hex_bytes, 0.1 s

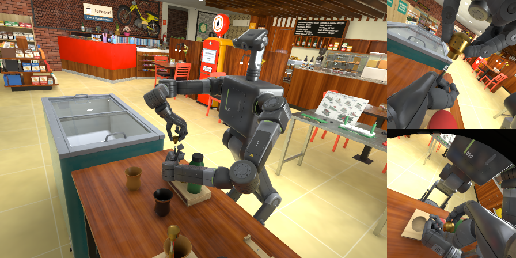R -38 443 937, 1 100 0, 94 -1 34, 20, tips 16 28 124, 24 63 126, 6 62 125, -11 43 56, -22 42 51. L 6 574 988, 63 38 68, 72 4 -69, 0, tips 35 -65 102, 21 -42 63, 5 -41 64, -10 -38 58, -22 -38 54. Base. Camera 703, 4 38 92, 100 -10 0

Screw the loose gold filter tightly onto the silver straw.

800800800800800800F0F7FF7F37FD8008008008008008008008008008008008007EB8008057FD7C0801FFF800800800800800800800800800800800800800800800800800800
